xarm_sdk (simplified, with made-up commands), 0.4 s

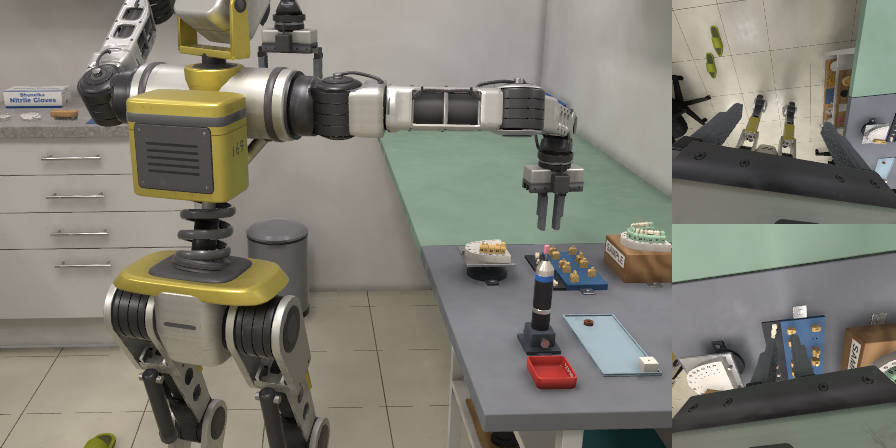R 391 -568 79, -1 1 -100, 43 -90 -1, 20. L 404 -3 335, 0 0 -100, 0 -100 0, 110. Base. Camera -1240 -626 612, 90 29 -32, 30 -95 0
right.set_servo_cartesian([390.7, -567.8, 79.1, -179.2, 0.2, 25.5])
right.set_gripper_position(154)
left.set_servo_cartesian([404.0, -2.7, 334.6, 179.9, -0.1, 0.1])
left.set_gripper_position(850)
base.move(0.0, 0.0, 0.0)

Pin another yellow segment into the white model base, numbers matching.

right.set_servo_cartesian([400.3, -577.6, 52.7, -179.9, 0.1, 19.2])
left.set_servo_cartesian([403.6, -2.6, 334.2, 179.9, -0.1, 0.1])
base.move(-0.1, 0.1, 0.0)
